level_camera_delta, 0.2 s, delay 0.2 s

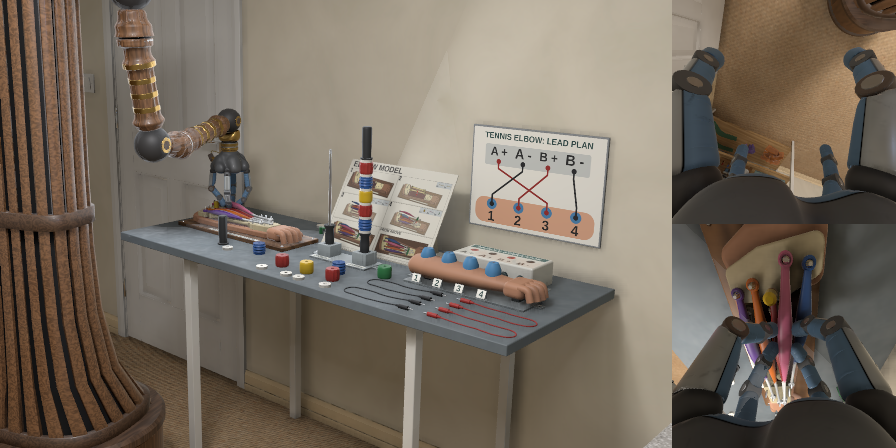R -357 613 2857, 0 100 0, 100 0 -3, 29, tips 0 -23 178, 26 1 178, 1 25 178, -23 0 179. L -1136 507 3069, 10 99 6, 47 1 -88, 195, tips 0 110 179, 110 0 179, 0 -110 179, -110 0 179. Base. Camera 706, 0 23 97, 100 -1 0

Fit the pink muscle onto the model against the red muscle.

R500500500500500500498t500499500i500500500m500500499r500499500 L500500500500500500500
